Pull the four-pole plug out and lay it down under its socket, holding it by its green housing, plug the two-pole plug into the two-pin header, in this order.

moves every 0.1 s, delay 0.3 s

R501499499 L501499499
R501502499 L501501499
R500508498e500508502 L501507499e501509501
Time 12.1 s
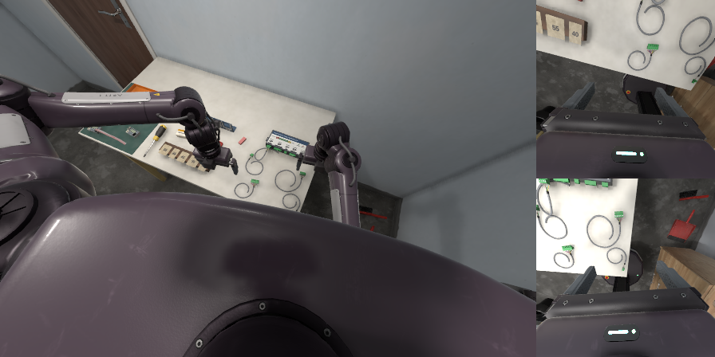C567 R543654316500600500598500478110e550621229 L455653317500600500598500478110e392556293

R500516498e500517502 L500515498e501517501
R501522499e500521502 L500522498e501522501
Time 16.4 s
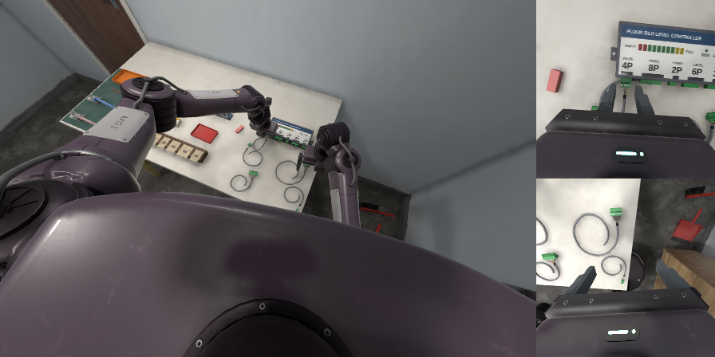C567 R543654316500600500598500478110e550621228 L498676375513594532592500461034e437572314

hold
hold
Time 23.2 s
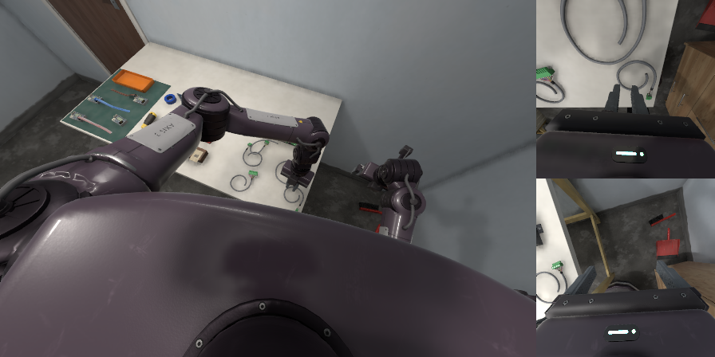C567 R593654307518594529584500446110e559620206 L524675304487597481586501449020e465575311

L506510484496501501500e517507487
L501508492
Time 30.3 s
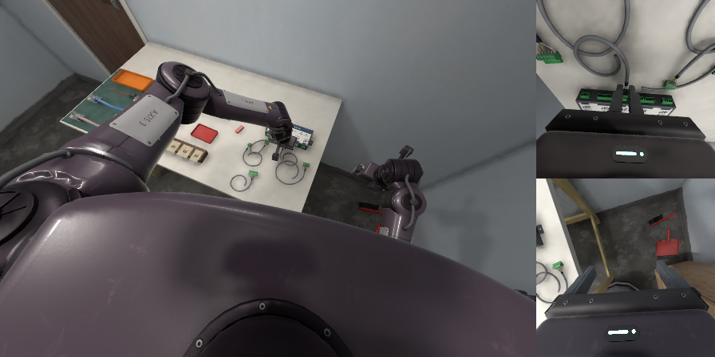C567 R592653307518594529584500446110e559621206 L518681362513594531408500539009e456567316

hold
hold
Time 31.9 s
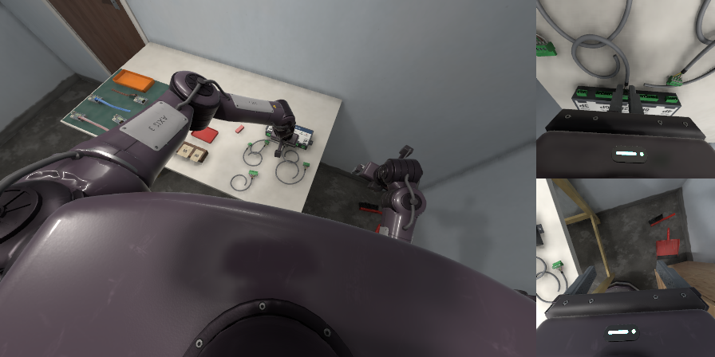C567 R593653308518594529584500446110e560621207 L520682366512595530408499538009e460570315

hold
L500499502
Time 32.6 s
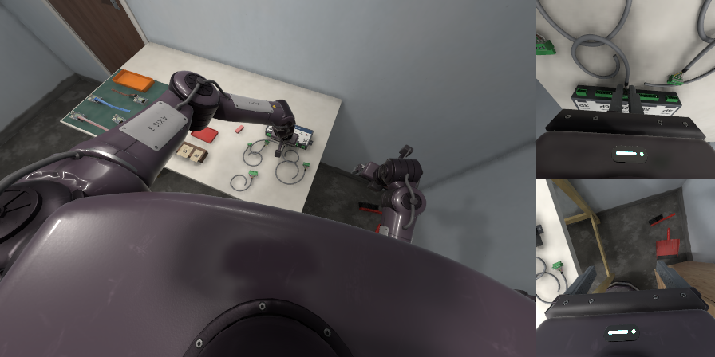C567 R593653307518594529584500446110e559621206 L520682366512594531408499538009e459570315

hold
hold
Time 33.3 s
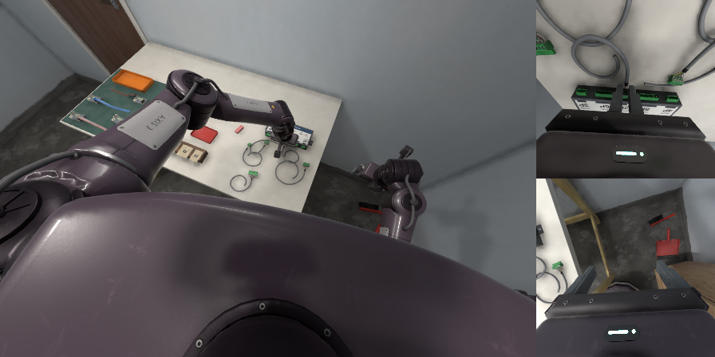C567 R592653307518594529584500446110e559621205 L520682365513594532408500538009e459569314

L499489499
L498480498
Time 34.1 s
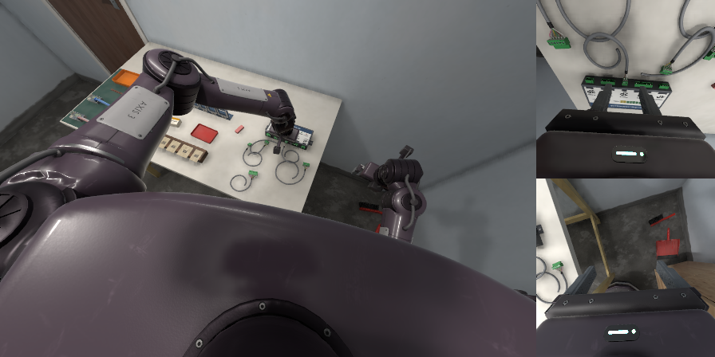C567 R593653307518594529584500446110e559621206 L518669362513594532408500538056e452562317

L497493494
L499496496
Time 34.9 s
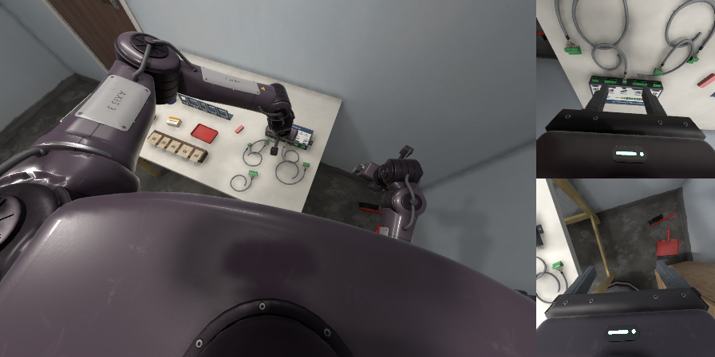C567 R593653307518594529584500446110e559621206 L516662356513594532408500538060e445556319

hold
hold
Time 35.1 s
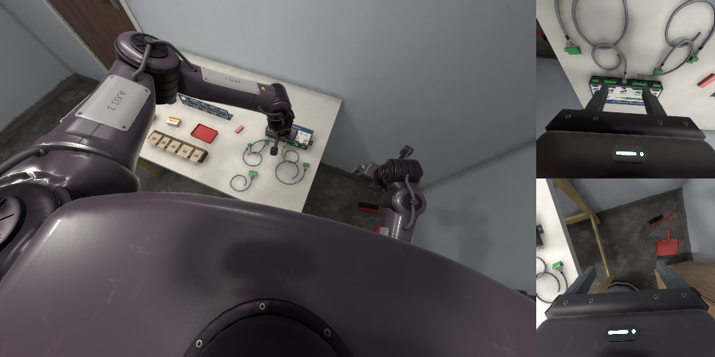C567 R593653307518594529584500446110e559621206 L516662356513594532408500538060e445556319

hold
hold
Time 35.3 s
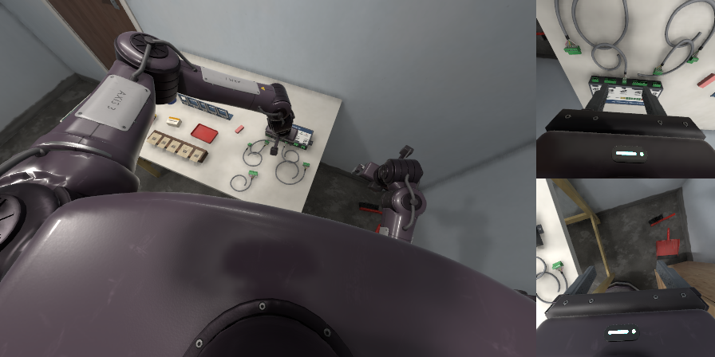C567 R593653307518594529584500446110e559621206 L516662356513594532408500538060e445556319

done
